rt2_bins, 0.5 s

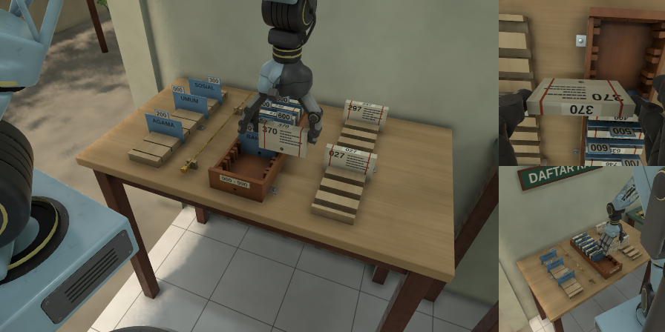R 609 -156 147, 0 0 -100, -14 99 0, 119, tips 0 -73 176, 30 95 176, 0 69 179, -30 94 176. Base. Camera -18 -456 613, 65 41 -64, 52 -85 -2

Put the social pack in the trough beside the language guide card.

0 133 186 115 129 129 128 82 128 128 128 128 128 128 128 128 128 128 128 128 128 128 128
